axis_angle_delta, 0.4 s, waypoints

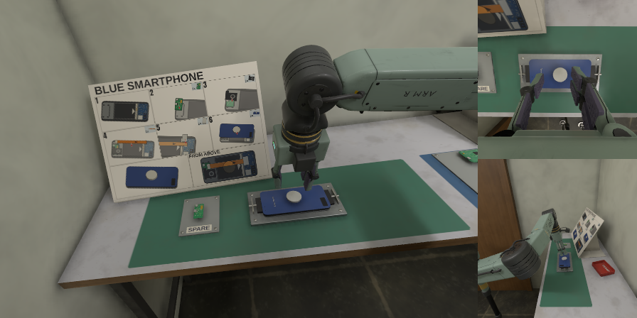R 640 296 86, 28 3 -96, 10 -99 0, 48. Camera 249 354 443, 79 10 -60, 5 -99 -11

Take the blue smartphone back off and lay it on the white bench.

position: 0.2 -0.6 -4.4; rotation: -0.19 0.98 0.04 3.3; gripper: 4.5
